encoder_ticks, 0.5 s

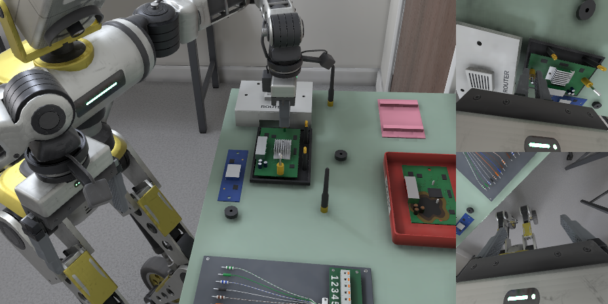R joints 131 60 -95 124 -56 103 -113, 301 -221 213, 0 0 -100, 0 -100 0, 110. L joints 83 82 -78 134 -87 94 -103, 305 301 52, 1 -1 -100, 44 -90 1, 13. Torso joints 285. Base. Camera 733 -459 725, -46 60 -66, 82 56 -7
3535,2732,963,3459,1411,3221,762,110,2995,2983,1163,3570,1059,3119,881,13,285,0,0,2048

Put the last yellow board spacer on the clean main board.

3535,2732,963,3459,1411,3221,762,110,2976,2985,1151,3572,1036,3098,880,8,285,0,0,2048
